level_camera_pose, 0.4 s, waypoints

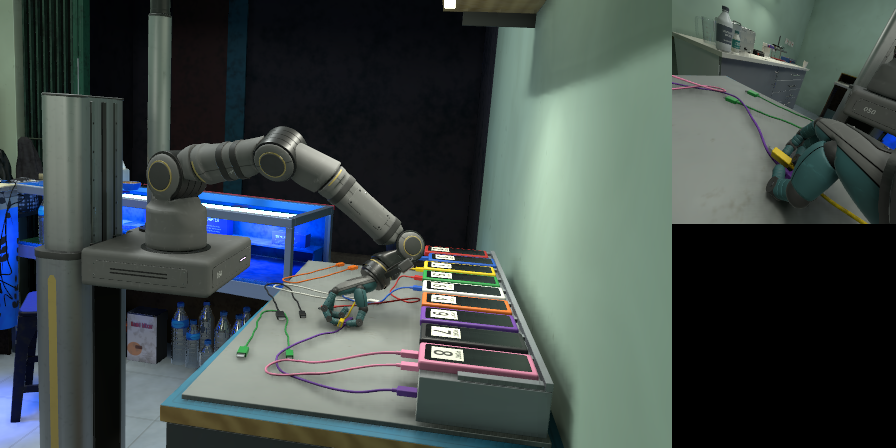R 34 389 1117, -10 86 -50, -99 -14 -4, 5, tips 14 27 90, 15 53 92, 5 37 63. Base. Camera 1250, 1 17 99, 100 -6 0
R509597529490586450401486496005t500500500i500500500m500500500 B500500500

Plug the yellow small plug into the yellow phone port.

R509597529490586449401486496005i500499500m500501501
